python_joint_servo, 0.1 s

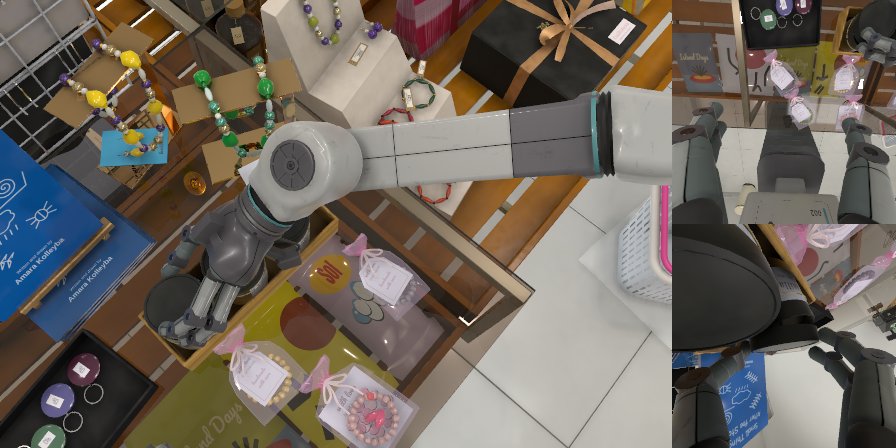R joints -59 133 43 93 -12 35 31, 624 -115 93, 21 75 -63, -81 49 32, 67, tips 0 -44 145, 12 45 146, -12 36 147. L joints 124 27 -98 85 -65 97 -32, 488 53 242, 0 0 -100, 0 -100 0, 126, tips 0 75 145, 12 -74 147, -12 -74 147. Torso joints 283. Camera 396 -119 742, 23 -27 -94, -74 -67 1
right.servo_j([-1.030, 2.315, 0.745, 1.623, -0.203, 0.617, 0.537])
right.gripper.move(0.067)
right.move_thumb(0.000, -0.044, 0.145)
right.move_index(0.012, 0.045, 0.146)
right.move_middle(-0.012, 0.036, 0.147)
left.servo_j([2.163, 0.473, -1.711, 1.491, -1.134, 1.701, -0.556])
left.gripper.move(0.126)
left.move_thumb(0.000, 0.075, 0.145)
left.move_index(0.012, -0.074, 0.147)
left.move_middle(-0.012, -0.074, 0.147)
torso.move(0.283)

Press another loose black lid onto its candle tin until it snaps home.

right.servo_j([-1.040, 2.266, 0.764, 1.685, -0.238, 0.526, 0.473])
right.gripper.move(0.052)
right.move_thumb(0.000, -0.038, 0.145)
right.move_index(0.012, 0.035, 0.146)
right.move_middle(-0.012, 0.035, 0.146)
